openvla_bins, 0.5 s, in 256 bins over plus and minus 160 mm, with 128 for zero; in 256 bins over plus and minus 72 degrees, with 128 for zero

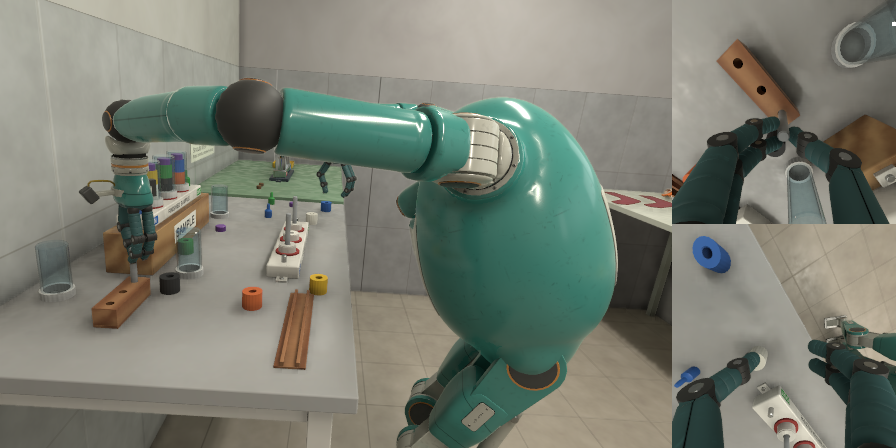R -2 -107 1360, -6 96 27, 88 18 -44, 53, tips 0 -35 145, 12 34 147, -12 35 147. L -370 51 790, -7 96 28, -74 -24 63, 5, tips 0 12 146, 12 -13 147, -12 -9 147. Base. Camera 386, 7 -96 -28

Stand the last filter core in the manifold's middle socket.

76 158 127 128 128 128 108 128 128 128 128 128 128 128 128 128 131 95 119 128 128 128 1 128 110 118 128 143 121 128 140 121 128 128 128
